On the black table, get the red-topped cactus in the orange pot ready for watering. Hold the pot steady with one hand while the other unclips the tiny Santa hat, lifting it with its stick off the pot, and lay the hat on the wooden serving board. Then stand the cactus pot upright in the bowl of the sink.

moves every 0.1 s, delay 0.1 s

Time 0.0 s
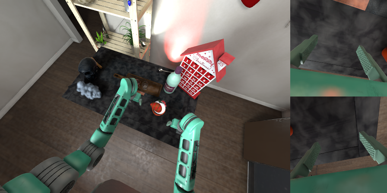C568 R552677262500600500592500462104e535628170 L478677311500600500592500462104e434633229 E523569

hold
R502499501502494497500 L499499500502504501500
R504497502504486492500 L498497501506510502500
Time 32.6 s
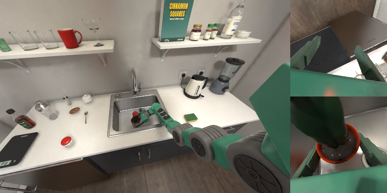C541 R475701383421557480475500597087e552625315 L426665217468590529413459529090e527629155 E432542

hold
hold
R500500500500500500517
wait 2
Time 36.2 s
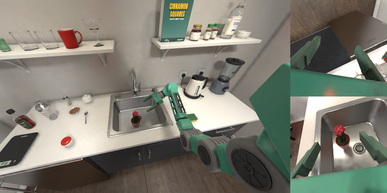C541 R500650389421557480475500597104e563629309 L426665217468590529413459529090e527629155 E432542

hold
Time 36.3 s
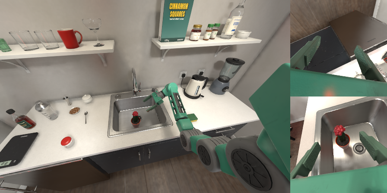C541 R500650389421557480475500597104e563629309 L426665217468590529413459529090e527629155 E432542

done
